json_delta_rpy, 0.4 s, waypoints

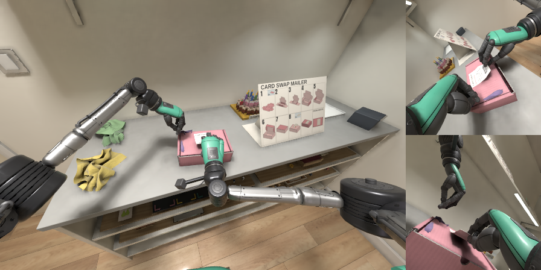R 536 -64 110, 82 -3 -57, 57 -1 82, 0, tips 15 41 124, 22 51 125, 4 53 125, -12 47 121, -27 50 109. L 599 50 125, 1 -3 -100, -19 98 -3, 0, tips 14 -55 119, 22 -47 124, 4 -49 125, -13 -51 121, -28 -53 109. Base. Head -6 33. Camera 149 -9 491, 75 -8 -66, -10 -99 1

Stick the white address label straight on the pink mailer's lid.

{"right": {"position": {"x": -2.0, "y": 0.2, "z": -4.0}, "rotation": {"roll": 0.0, "pitch": 0.0, "yaw": -0.5}, "thumb": {"thumb_x": 0.7, "thumb_y": 10.7, "thumb_z": -3.8}, "index": {"index_x": -2.0, "index_y": -7.3, "index_z": -2.7}, "middle": {"middle_x": 0.1, "middle_y": -2.4, "middle_z": -1.1}, "ring": {"ring_x": -0.1, "ring_y": 0.4, "ring_z": 0.1}, "little": {"little_x": -0.1, "little_y": 0.4, "little_z": 0.0}}, "left": {"position": {"x": -0.4, "y": 0.1, "z": -0.3}, "rotation": {"roll": -0.1, "pitch": 0.0, "yaw": -0.6}, "thumb": {"thumb_x": 6.1, "thumb_y": -24.2, "thumb_z": -16.4}, "index": {"index_x": -3.1, "index_y": 19.7, "index_z": -10.8}, "middle": {"middle_x": 1.1, "middle_y": 10.7, "middle_z": -6.4}, "little": {"little_x": 0.1, "little_y": 0.0, "little_z": 0.0}}, "base": {"forward": -0.1, "left": 0.3, "turn_left": 0.0}, "head": {"pan": 0.1, "tilt": 0.0}}
